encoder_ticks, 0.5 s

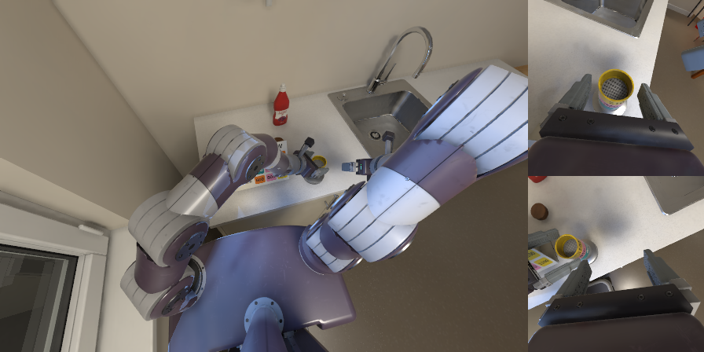R joints 61 -2 25 132 87 24 49, 294 -422 170, 53 -12 -84, -21 -98 1, 94. L joints -51 36 32 83 145 31 20, 379 -312 109, 26 -79 -55, -95 -32 1, 83. Torso joints 787. Camera 6 -16 736, 49 -10 -86, -21 -98 0
2738,2030,2337,3545,3040,2319,2607,94,1467,2462,2414,2990,3696,2400,2279,83,787

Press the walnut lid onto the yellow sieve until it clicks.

2684,2052,2339,3521,3041,2317,2608,94,1480,2395,2448,3055,3712,2428,2251,94,787
